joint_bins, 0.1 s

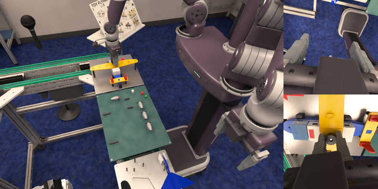R joints 17 38 27 94 -1 21 151, 429 -305 1027, 0 -1 -100, -22 98 -1, 25. L joints 48 -3 21 119 0 44 -48, 252 399 1234, 0 0 -100, 0 -100 0, 94. Torso joints 908. Base. Camera 563 522 1685, -23 -62 -75, -95 32 3

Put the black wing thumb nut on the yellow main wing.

128 128 128 128 128 128 127 106 128 128 128 128 128 128 128 255 128 128 128 128
